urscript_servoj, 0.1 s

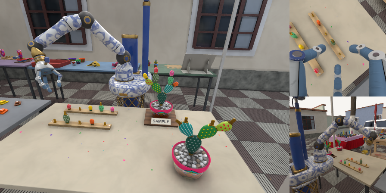R joints 49 39 -4 85 42 73 -12, 487 -291 218, 39 49 -78, 56 -80 -22, 60, tips 0 -38 146, 32 19 146, -33 19 147. Torso joints 582. Base. Camera 1143 316 506, -90 -12 -41, -14 99 2
servoj([0.8579, 0.6749, -0.0619, 1.4822, 0.7343, 1.2699, -0.2030])
rq_move(147)
set_thumb([0.000, -0.038, 0.146])
set_index([0.032, 0.019, 0.146])
set_middle([-0.033, 0.019, 0.147])
set_torso([0.582])
set_base([0.000, 0.000, 0.0000])

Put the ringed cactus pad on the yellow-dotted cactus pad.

servoj([0.8584, 0.7485, -0.0230, 1.4169, 0.7011, 1.3165, -0.3225])
rq_move(146)
